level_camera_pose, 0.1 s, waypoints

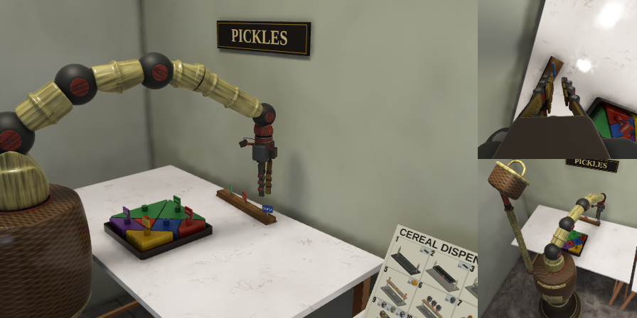R 80 628 1566, -1 100 0, -43 0 -90, 19. Base. Camera 757, 0 31 95, 100 1 0
R520657641499600500457500410019 B500500500

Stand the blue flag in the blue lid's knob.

R524663642500600500459500409019
